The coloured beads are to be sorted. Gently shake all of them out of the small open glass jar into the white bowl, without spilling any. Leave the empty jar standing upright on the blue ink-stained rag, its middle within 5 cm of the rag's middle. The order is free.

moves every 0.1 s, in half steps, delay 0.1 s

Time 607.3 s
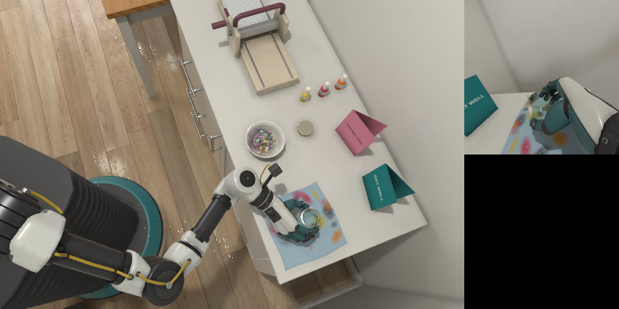C573 R555727273583556505521478405051t517514624i521580625m504580625r487577621l472574609e457700236

R498508499
R498508499
R497506500
R497508500
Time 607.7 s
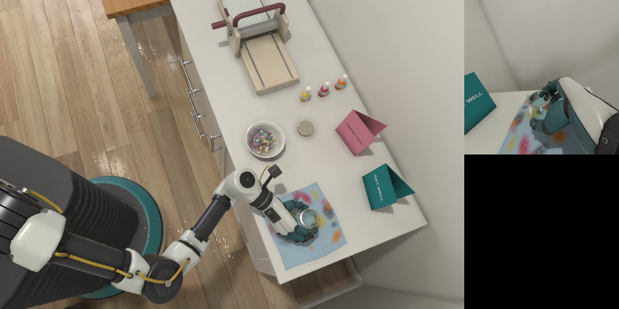C573 R555729273583556505521477405051t517514624i521580625m504580625r487577621l472574609e456701237

R497496500
hold
hold
R498496499
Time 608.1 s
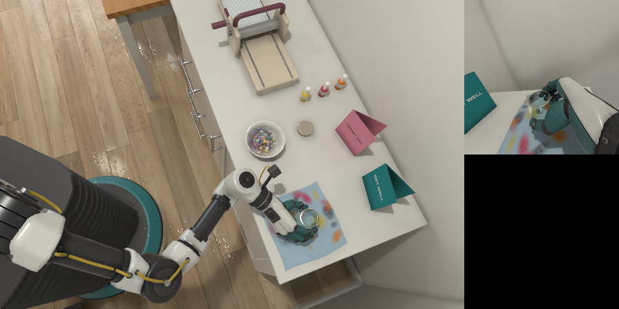C573 R555730273583556505521477405051t517514624i521580625m504580625r487576621l472574609e456701237

hold
hold
R497494500t501529494i500484498m500490499r500497500
Rt500511499i500494500m500496500r500499500
